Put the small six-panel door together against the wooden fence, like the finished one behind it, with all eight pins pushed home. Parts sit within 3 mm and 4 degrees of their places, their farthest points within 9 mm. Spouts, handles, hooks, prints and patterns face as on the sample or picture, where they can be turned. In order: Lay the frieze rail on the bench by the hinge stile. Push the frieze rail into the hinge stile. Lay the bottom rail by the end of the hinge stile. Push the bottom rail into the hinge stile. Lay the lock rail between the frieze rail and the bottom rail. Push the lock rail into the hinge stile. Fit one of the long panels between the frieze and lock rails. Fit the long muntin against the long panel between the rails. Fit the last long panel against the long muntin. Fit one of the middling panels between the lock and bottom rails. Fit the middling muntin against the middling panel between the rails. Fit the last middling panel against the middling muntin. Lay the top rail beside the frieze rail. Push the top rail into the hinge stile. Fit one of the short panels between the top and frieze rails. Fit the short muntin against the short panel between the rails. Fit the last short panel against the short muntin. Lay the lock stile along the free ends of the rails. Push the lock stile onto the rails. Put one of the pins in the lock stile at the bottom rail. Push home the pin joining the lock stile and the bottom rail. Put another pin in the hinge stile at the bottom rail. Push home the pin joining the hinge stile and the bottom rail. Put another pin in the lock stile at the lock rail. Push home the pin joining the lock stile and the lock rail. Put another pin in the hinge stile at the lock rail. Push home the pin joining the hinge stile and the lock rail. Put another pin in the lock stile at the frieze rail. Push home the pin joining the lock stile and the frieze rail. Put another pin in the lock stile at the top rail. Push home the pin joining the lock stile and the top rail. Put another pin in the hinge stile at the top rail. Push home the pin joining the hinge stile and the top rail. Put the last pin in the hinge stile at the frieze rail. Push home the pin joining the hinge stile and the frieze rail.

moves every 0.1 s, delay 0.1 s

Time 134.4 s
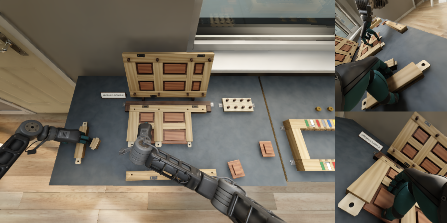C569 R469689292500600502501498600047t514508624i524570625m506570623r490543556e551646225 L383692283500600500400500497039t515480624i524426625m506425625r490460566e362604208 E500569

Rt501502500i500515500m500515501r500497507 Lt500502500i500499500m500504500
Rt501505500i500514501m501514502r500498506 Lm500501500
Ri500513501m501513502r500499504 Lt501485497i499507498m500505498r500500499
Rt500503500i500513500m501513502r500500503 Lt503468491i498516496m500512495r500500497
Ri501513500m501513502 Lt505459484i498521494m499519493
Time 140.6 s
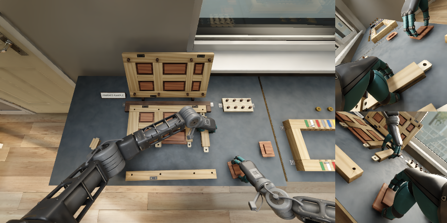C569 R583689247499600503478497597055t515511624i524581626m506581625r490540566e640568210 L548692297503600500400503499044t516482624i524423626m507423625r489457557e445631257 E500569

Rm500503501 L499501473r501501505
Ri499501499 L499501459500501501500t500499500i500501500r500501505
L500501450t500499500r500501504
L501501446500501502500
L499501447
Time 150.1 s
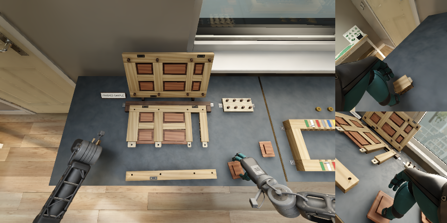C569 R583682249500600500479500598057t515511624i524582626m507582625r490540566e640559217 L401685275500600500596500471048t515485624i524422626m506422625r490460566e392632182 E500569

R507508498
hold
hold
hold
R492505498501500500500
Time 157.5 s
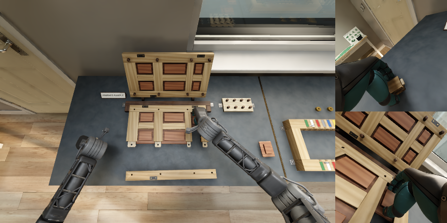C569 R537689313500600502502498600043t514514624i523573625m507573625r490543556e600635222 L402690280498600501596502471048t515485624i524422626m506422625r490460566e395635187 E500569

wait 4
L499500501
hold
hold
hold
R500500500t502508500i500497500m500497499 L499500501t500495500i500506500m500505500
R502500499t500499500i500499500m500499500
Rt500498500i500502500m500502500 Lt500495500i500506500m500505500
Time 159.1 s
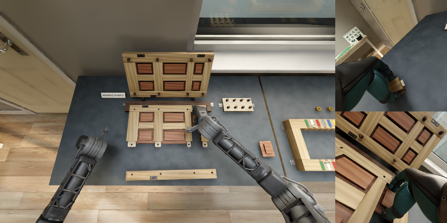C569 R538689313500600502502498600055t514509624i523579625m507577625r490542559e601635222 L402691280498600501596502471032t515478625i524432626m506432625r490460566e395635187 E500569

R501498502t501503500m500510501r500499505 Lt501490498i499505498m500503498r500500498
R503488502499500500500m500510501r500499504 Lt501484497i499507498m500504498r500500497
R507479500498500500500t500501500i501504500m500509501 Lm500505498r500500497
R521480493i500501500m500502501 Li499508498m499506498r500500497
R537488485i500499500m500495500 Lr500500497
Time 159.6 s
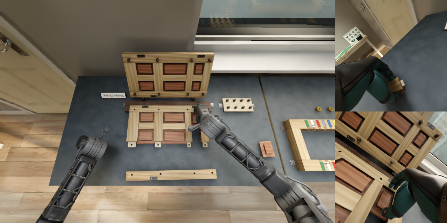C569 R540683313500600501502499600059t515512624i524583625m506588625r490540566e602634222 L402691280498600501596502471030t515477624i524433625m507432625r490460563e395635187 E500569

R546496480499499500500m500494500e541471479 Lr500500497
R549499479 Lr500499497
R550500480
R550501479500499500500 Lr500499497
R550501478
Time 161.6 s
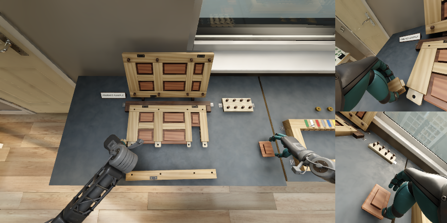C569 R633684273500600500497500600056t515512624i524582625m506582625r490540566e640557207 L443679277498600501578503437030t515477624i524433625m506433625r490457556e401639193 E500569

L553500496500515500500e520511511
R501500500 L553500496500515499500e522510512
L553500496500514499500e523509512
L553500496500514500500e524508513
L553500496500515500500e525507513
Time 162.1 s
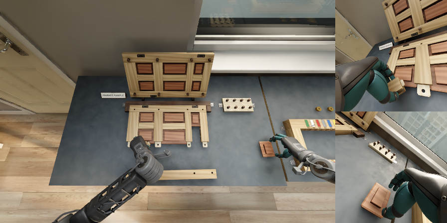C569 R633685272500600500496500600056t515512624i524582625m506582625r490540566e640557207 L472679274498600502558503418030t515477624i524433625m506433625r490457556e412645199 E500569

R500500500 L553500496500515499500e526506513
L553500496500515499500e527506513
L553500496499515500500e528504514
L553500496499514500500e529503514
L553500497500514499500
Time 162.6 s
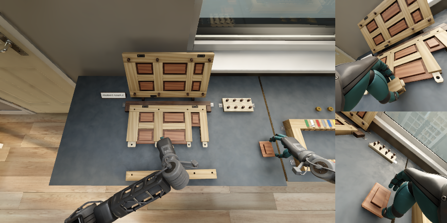C569 R633685272500600500496500600056t515512624i524582625m506582625r490540566e640557207 L500679272498600502533502406030t515477624i524433625m506433625r490457556e427648206 E500569

L553500496500515499500
L553500496500515500500
L553501496500515500500e528497520
L552504496500514499500e522494534
L536515498500510499500e510493537
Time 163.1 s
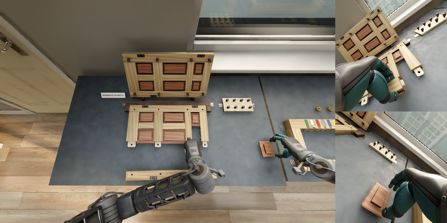C569 R633685272500600500496500600056t515512624i524582625m506582625r490540566e640557207 L529679269499600502506502400030t515477624i524433625m506433625r490457556e443648214 E500569

L518527500500505499500e500494531
L505529499e495496523
L500522499499501500500t501485497m500505499r500499500e495497518
L500512500e496498511
Le498499504
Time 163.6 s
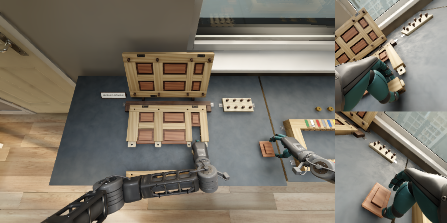C569 R633685272500600500496500600056t515512624i524582625m506582625r490540566e640557207 L537690269499600502499502400029t515477624i524433625m506432625r490457556e446645229 E500569

hold
hold
R492504498 L498501505500499500500e499499505
R484508497501500500500 L498501510500498500500e499497511
R485512498502500500500 L497501515500498500500e499494516
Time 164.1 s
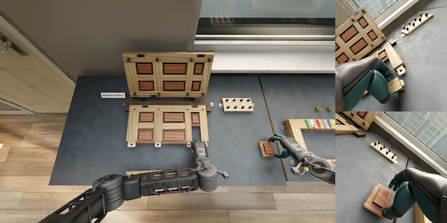C569 R631686272500600500496500600056t515512624i524582625m506582625r490540566e640558207 L537690270500600502499502400029t515477624i523433625m506432625r490457556e445644231 E500569

R492513500 L498500517e499494515
R498509499 L499501518e499493517
L500501518e499492520
L499500523e500492519
R499503500 L498500527t503484496i499505499e500491519
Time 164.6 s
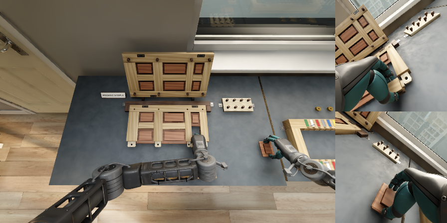C569 R628689272500600502496498600056t515511624i524582625m506583625r490540566e640562208 L537691278500600502500502400030t514479624i523435625m506434625r490457556e445641240 E500569

Rt500501500 L499500528e500489522
Rm500499501 L499500530e500486525
L499500531i500504499m500501499e501485525
L498500530e501484523
Rt500502500 L498500528e501485521
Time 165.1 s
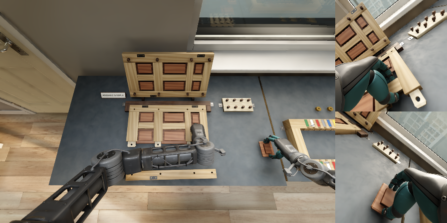C569 R628689272500600502496498600056t515511624i524582625m506582625r490540566e640561208 L537691292500600502500502400030t515480624i523436625m506434624r490457556e446634252 E500569

Rm500499500 L498500526e502488515
L498500521m500502500
Rt501503500 L498500516
L499500510
hold
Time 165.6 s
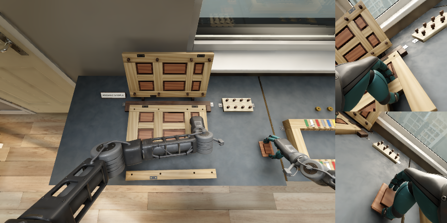C569 R628689272500600502496498600056t515511624i524582625m506583625r490540566e640562208 L537691301500600502500502400029t515480624i523436625m506436624r490457556e447630258 E500569

hold
Rm500498501
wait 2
Rt500503500
R499502499
hold
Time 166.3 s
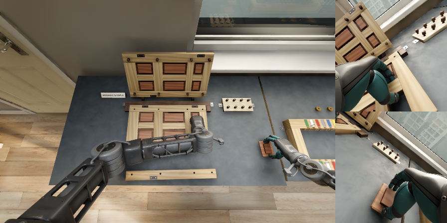C569 R628689272500600503496497600056t515511624i524582625m506582626r490540566e640562208 L537690301500600502500502400029t515480624i523437625m506436624r490457556e447629258 E500569

R499502500
Rm500497500
hold
Rt500505500i500496500m500494499 Lt502485497i500502500
Ri500495500m500494500 L498501503t501494499i500501500
R499501500t500505500i500495500m500495500 L499500501t500501500i500499500m500499500
Ri500495500m500501500 Lt500503500i500497500m500497500
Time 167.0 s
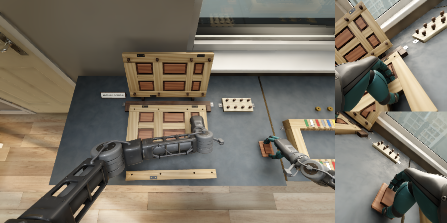C569 R628689272500600502496498600051t515513624i524579625m506578625r490540566e640561208 L537690301500600502501502400030t515481624i523437625m506436624r490457556e447629258 E500569

Rt500505500i500501500m500501500 L499501500t500504500i500495500m500495500
Ri500501500 Li500489501m500489501r500502504
Rt500502500i500498500m500498500 Lt500501500i500487501m500487501r500503506
Rt501508499i500494499m500495499r500500499 L499501501t500497500i501487501m500487502r500503507
Rt501513498i499492499m500493498r500500497 Li501490500m501487502r500501505
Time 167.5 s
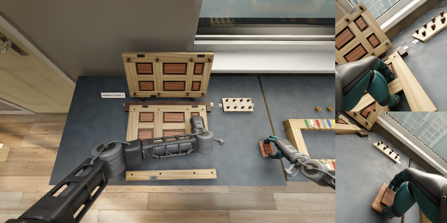C569 R628689271500600502496498600050t515514625i524578626m506579625r490540566e640561208 L537690301500600502501502400042t515485624i523427625m506430623r490459561e447630258 E500569

Rt501515498i499492499m500492498 Lm501488502r500500504
Rt501514498i499492499m500493499r500500497 L498491503m501488502
Ri499491499m499492499r500500497 L497480501498500500500i501493501m501488503e494494509
L489478488m500493502e485495509
Rt501514498m500494499r500500497 L480484469i500504500m500505500e475503500
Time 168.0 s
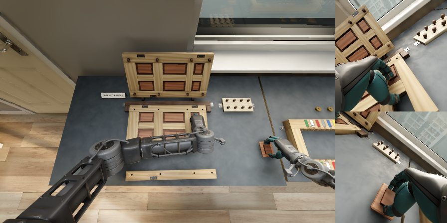C569 R628689272500600502496498600043t515517624i523575625m506575625r490540561e640561208 L536685300500600501501501400050t515482624i524418625m507417626r490460566e446629259 E500569

L473493456499500500500i499506500m500508499e470509492
Rr500501497 L471498453e470511488
L471500453e471510486
L471501452i500501500e472509484
Rr500501499 L470500453e473508484
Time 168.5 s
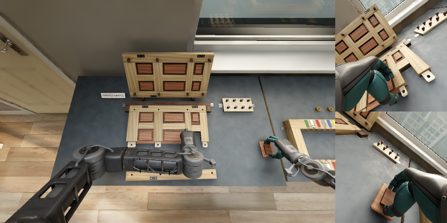C569 R628689272500600502496498600043t515517624i523575625m506575625r490541557e640561208 L522682277500600501501501400043t515482624i523424626m507424625r490460566e431632256 E500569

L470500453e474507484
L470501453e476506483
R499501499r500501499 L471501453e477505483
R499492499 L473502456e479504483
R498480499 L475503460499499500500e482503484
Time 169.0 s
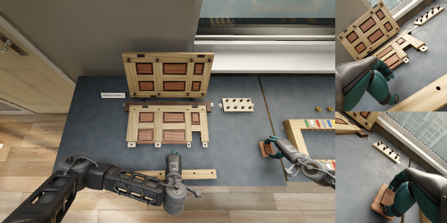C569 R628689271500600502496498600043t515517624i523575625m507575625r490543556e640561208 L505682252500600501501501400043t515482624i524424625m507424625r490460566e417636247 E500569

R489473500 L482506471
R473475499 L489510482
R459485496 L495509492
R450494495500501500500
R447499494
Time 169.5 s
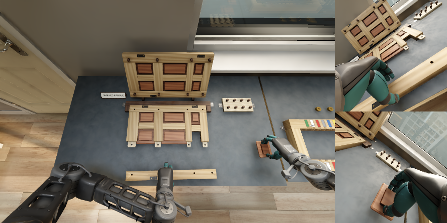C569 R615678270500600502496498600043t515517624i523575625m507575625r490543556e639551209 L498685241500600500501500400043t515482624i524424625m507424625r490460566e410637241 E500569

R446500494500501500500 L500500501
R446500495
R446501495500501501500
R446500494
R446500495500501500500
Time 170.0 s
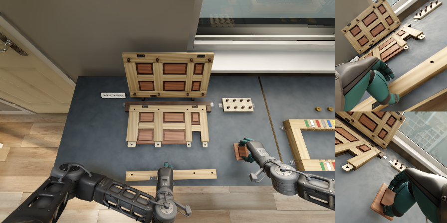C569 R586678268500600502499498600043t515517624i523575625m507575625r490543556e640562211 L498685241500600500501500400043t515482624i524424625m507424625r490460566e410637241 E500569

R446500495
R445500494
R445500494
R445500495500501501500
R446501495
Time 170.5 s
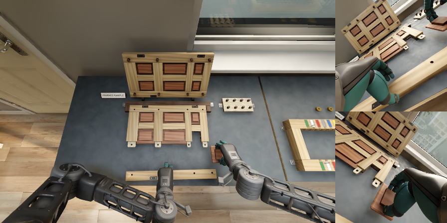C569 R557678265500600502500498600043t515517624i523575625m507575625r490543556e637592206 L498685241500600500501500400043t515482624i524424625m507424625r490460566e410637241 E500569

R448503495500501500500
R461513496
R478525498
R493527499
R499522500
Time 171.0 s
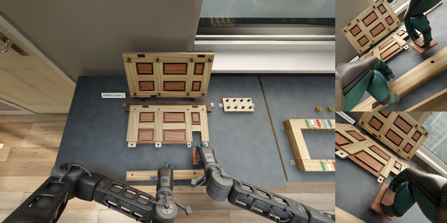C569 R537686263500600502501498600043t515517624i523575625m507575625r490543556e621620203 L498685241500600500501500400043t515482624i524424625m507424625r490460566e410637241 E500569

R500513500
hold
hold
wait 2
R500502502 Lt500504500i500496500m499496500
R500500505501501500500 Lt500508500i500492500m499493500
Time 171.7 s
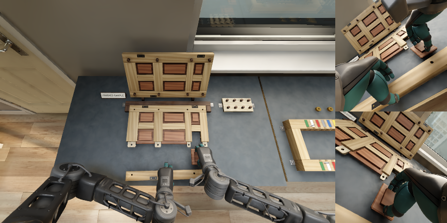C569 R537689263500600501501499600043t514517624i523575625m507575625r490543556e619622203 L498685241500600500501500400043t515482624i524424625m507424625r490460566e410637241 E500569

R500500511 Li500493500
R500500516 L501500500m500496500
R500500518 L506504501
R500500519 L510509502
R500500520 L509512502
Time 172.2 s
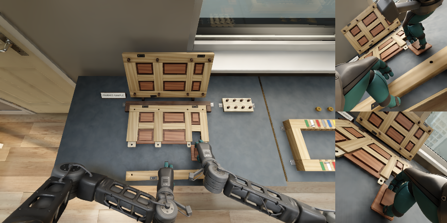C569 R537689269500600502502498600043t515517624i523575625m507575625r490543556e618623205 L499686241500600500501500400058t515490624i524417625m506417625r490460566e411637241 E500569

R500500523 L504512501
R500500528 L501512500
R500500532 L500511500
R500500528
R500500522 L500502500
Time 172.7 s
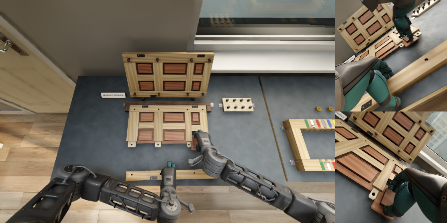C569 R537689282500600502502498600043t514517624i523575625m507575625r490543556e615626211 L502692241500600500501500400058t515490624i524417625m506417625r490460566e413639240 E500569

R500500515
R500500512
R500500510
Ri500496500m500499500
hold
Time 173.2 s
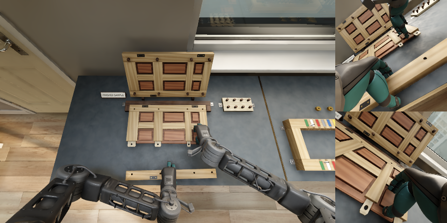C569 R537689289500600502502498600043t514514624i523573625m506572625r490543556e613627215 L502693241500600500501500400058t515490624i524417625m506417625r490460566e413639240 E500569

hold
R501500501t501512498i500497499 Lt500494500i500505500m500505500
R502500499t500504500i500499500m500499500
Rt500499500i500501500m500501500 Lt500494500i500505500m500505500
R502498500t500496500i500503500m500503500 Lt500496500i500505500m500505500
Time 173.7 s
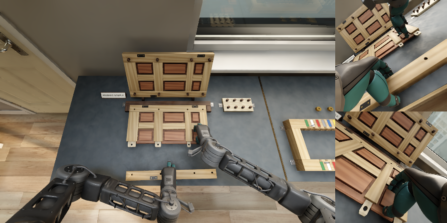C569 R537689289500600502502498600044t515515624i524574626m507574625r490543556e613627215 L502693241500600500501500400051t515486624i524420626m506420625r490460566e413639239 E500569

R501489500499500499500t500495500i500505500m500505500e504496505 Lt500496500i500505500m500505500
R502479499t500495500i500507500m500508500r500498504 Li500505500m500505500
R509472499498500500500t501500500m500506500r500499505 Lt500496500i500505500m500505500
R520472496t500502500m500503500r500499505 Lt500496500i500505500m500505500
R534482494r500499506 Lt501494499i500504499m500503499
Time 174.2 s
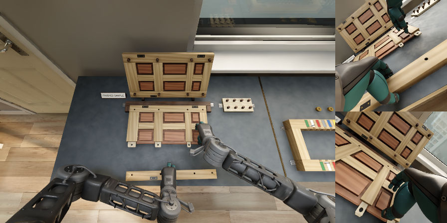C569 R539681289500600501502499600057t515509624i524581626m507581625r490541559e617624216 L502693241500600500501500400039t515481624i524427626m506427626r490460566e413639239 E500569

R545494492r500499505 Lt502478494i499510497m500510496r500500498
R551499491t500501500r500499504 Lt504463487i498517495m500516493r500500497
R551500492 Lt504459484i498520494m499519492r500500497
R550500492 Lt504459484i498521494m499520493r500500497
R551500492 Lr500500497
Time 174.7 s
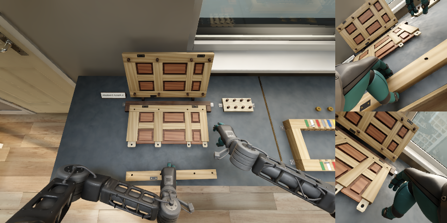C569 R562676285500600500502500600055t515512624i524582626m507582625r490540566e633601210 L502693241500600500501500400034t515478624i524430625m506430624r490460563e413639239 E500569

R551500491
R550499492 L500498500r500499497
R546499492 L500490500501500500500e501498505
R540499493 L499479502502501500500e501497507
R530500495 L498472510502501500500t505459483r500499498e498495510
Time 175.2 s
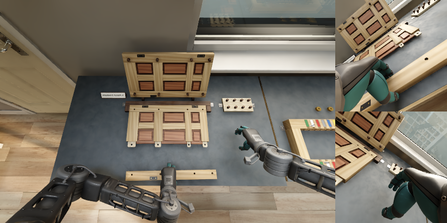C569 R588676280500600500502500600055t515512624i524582626m507582625r490540566e640568211 L502691241500600500502500400034t515479624i524430625m506430625r490459558e413638240 E500569

R521500497 L496472521e495492513
R510500499 L493482534501501500500e489488516
Re500499497 L492494543e485485516
R500501500 L491503546501501500500e484485514
R500500500 L492508541500501500500e487486511
